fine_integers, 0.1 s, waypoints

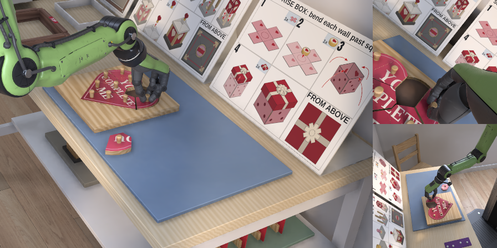R 502 -245 45, 0 2 -100, 97 -26 0, 3, tips 15 37 124, 24 56 125, 6 54 125, -10 41 61. Base. Camera -519 -1012 795, 71 45 -54, 58 -81 9
50209,-24458,4480,-24870,-19036,-192,286,1511,3729,12355,2388,5628,12509,583,5402,12455,-1003,4114,6109,0,0,0

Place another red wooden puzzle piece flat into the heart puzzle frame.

50069,-24589,4471,-25077,-18509,-531,0,1620,4102,12340,2347,5403,12434,585,5323,12413,-1001,4116,6100,-1,-4,0
